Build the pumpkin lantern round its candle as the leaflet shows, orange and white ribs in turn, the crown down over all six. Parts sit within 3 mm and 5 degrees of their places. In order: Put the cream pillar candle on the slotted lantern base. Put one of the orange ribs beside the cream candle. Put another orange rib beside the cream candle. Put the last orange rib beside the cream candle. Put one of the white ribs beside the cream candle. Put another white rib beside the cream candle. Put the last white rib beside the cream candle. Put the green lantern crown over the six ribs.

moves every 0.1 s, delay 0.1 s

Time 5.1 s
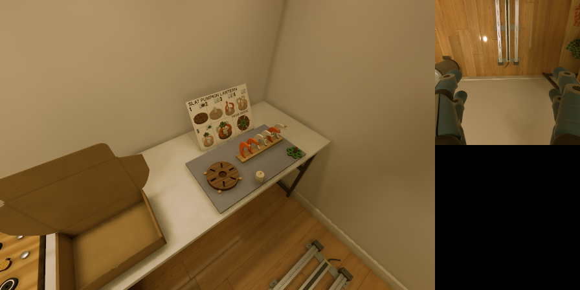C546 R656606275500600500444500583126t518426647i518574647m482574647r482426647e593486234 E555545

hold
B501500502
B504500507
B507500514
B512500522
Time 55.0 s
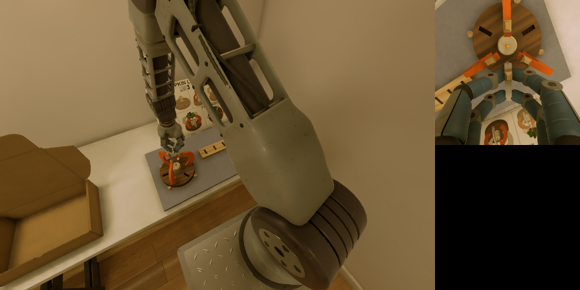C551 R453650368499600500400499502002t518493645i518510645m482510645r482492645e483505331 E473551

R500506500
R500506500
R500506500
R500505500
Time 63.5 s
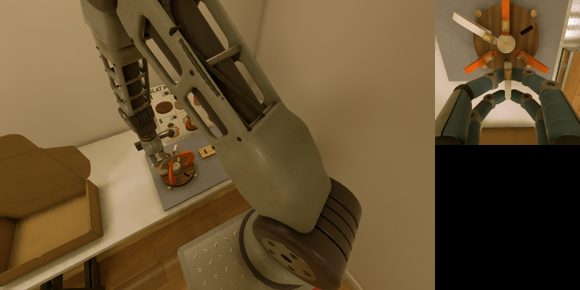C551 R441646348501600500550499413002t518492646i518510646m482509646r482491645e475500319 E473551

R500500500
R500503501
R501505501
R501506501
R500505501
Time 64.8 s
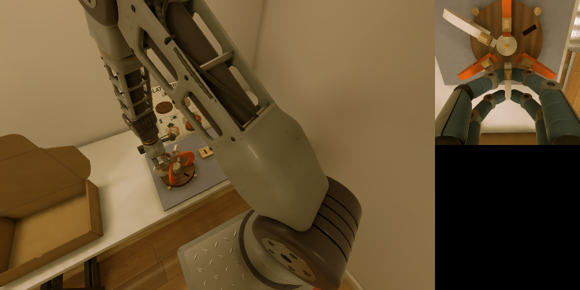C551 R441652348501600499550499413002t518492646i518510646m482509646r482491645e472504321 E473551

R500500500
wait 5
Rt500526484i500462473m500463474r500535476
R500499500t500510495i500483492m500484492r500515493
Rt500499500i500500501m500500501r500501500
Ri500501500m500501500r500499500
hold
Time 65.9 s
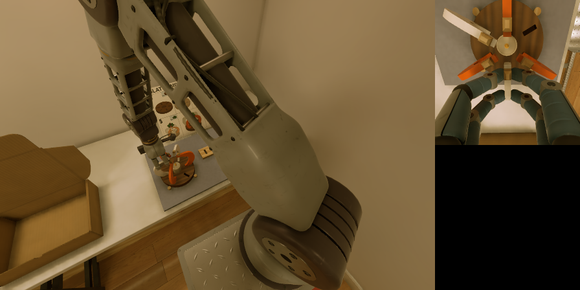C551 R441652349501600500550499413006t518490646i518511647m482511647r482489646e472504321 E473551

Rt500500499i500500499m500500499r500500499
R500499500t500498499i500501499m500501499r500499499
R500497500t500494500i500506500m500506500r500494500
R500489500t500489500i500510500m500511500r500489500
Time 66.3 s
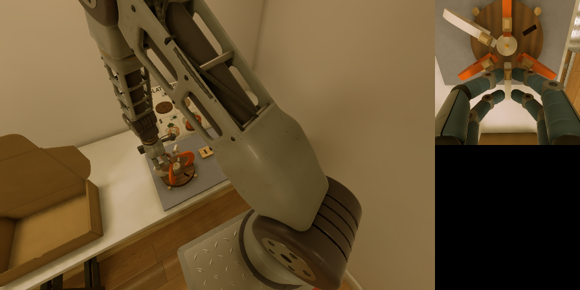C551 R441652349501600499550499413008t518489646i518513646m482512646r482488646e472504321 E473551

R502480501t500490501r500490501
R509469505500504500500i500506500
R519466512500509500500
R537472523500516500500
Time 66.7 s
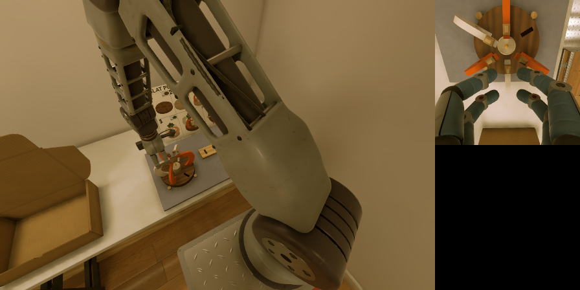C551 R444643350501600500547499412029t518477647i518522646m482522646r482478646e480496318 E473551

R551483533500522500500
R560491539500526500500
R561496539500526500500
R562499539500526500500
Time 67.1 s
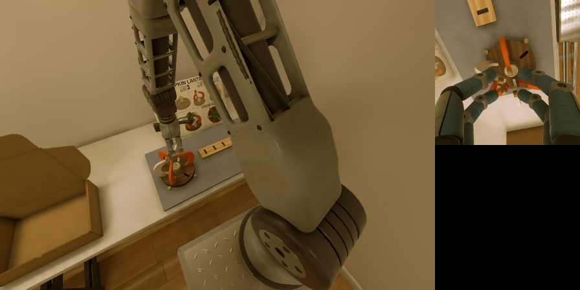C551 R461636361500600499522499402030t518477647i518523647m482523646r482477647e491492323 E473551

R562500539500527499500
R562501539500527499500
R561502539500527499500
R561503539501527500500
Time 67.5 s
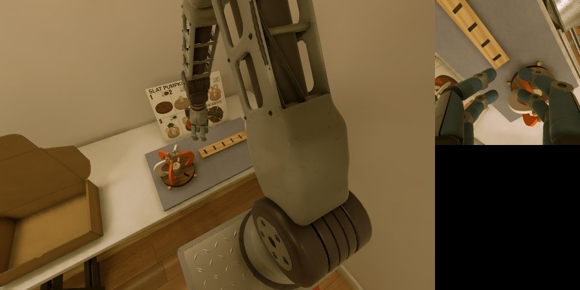C551 R487636377500600499484499401030t518477647i518523647m482523646r482477647e506492332 E473551

R561503538501526499500
R561503539501526499500
R561504539500527499500
R562505539500527500500
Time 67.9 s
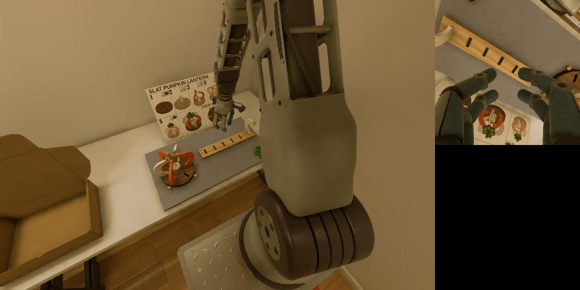C551 R515637395500600499444499417030t518477647i518523647m482523646r482477647e525497343 E473551

R561507538501526499500
R557509536501524499500
R549511532500521499500
R535515522500515500500
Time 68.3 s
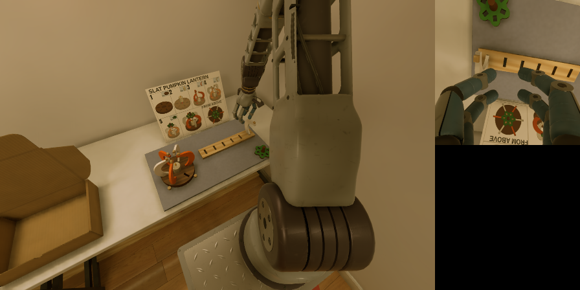C551 R539640410500600499419499442030t518477647i518523647m482523646r482477647e539506351 E473551

R520517512501509499500
R508512505501504499500
hold
hold
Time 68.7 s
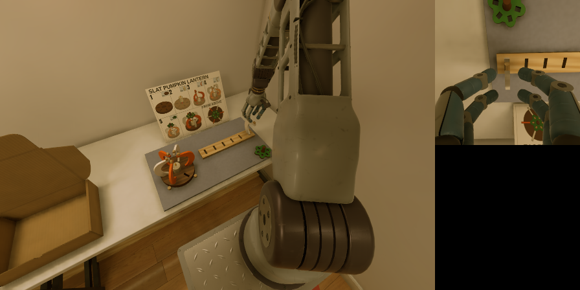C551 R547646415500600500412500452030t518477647i518523647m482523646r482477647e542510354 E473551

hold
R499507500t500504500i500497500m500497500r500503500
R500514500t500505500i500495500m500496500r500505500
R500518500t500505500
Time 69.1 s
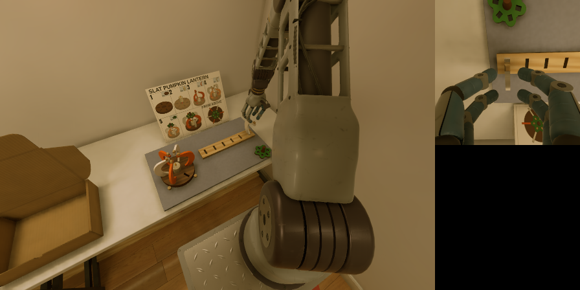C551 R547648415500600500412500452025t518480647i518521647m482521646r482479647e542512356 E473551

R500515500t500505500i500495500m500496500r500505500
R500512500t500505500i500495500m500496500r500505500
R500508500t500505500i500495500m500496500r500505500
Rt500505500i500495500m500496500r500505500
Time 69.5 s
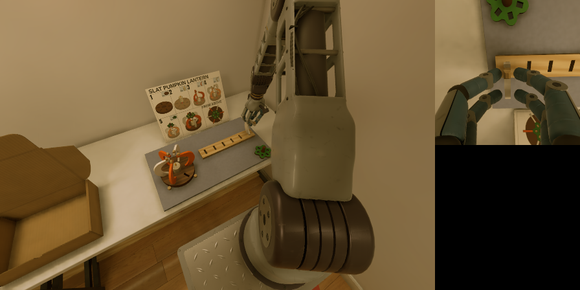C551 R547653415500600500412500452014t518486647i518516647m482517646r482485647e542515357 E473551

Rt500505500i500495500m500496500r500505500
R500500500t500505500i500495500m500496500r500505500
Rt500501500i500499500m500496500r500505500
Rm500496501r500505500
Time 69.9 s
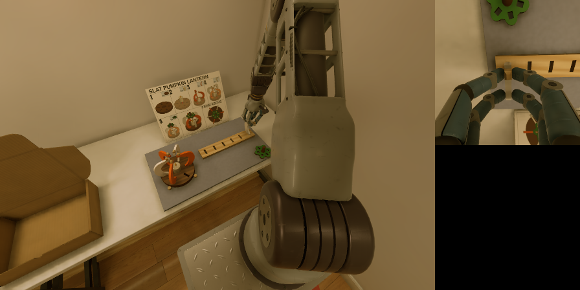C551 R547654415500600500412500452007t518490647i518513647m482513647r482490647e542515358 E473551

Rt500508496i500488495m500491496r500510495
Rt500522488i500470483m500473484r500527483
Rt500532480i500457469m500459470r500541469
Rt500533478i500455465m500456467r500543466
Rm500457467
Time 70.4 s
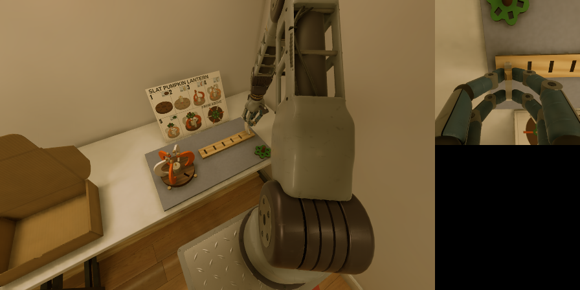C551 R547654415500600500412500452002t518493646i518511646m482511646r482493646e542515358 E473551

R500498500
R500491500
R499482499500501500500
R494475496500505500500
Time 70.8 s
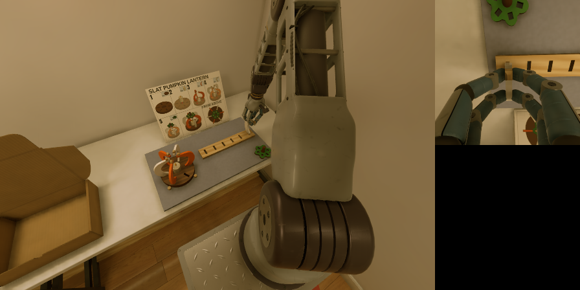C551 R547650415500600500412500452002t518493646i518511646m482511646r482493645e542513356 E473551

R487473490500511500500
R474479479500523500500
R462486469500535501500
R454492463499542501500
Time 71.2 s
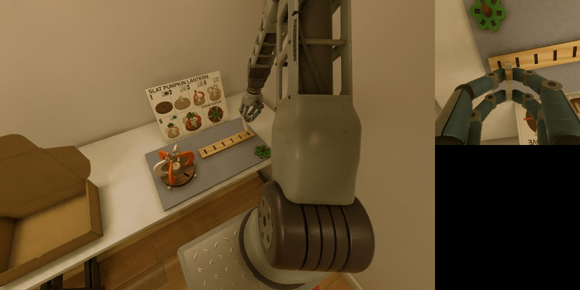C551 R537642407500600500402500481002t518493646i518511646m482511646r482493645e536503349 E473551

R452495461499544500500
R451497460499545500500
R451497460500545501500
R452497460500545501500
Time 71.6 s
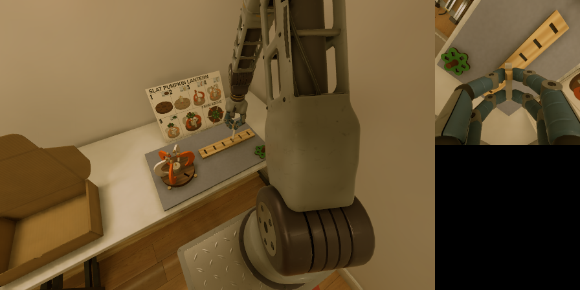C551 R517640391500600500409500542002t518493646i518511646m482511646r482493645e524496342 E473551

R451498460499545501500
R451498460499545501500
R451499460500546501500
R451500460500546500500
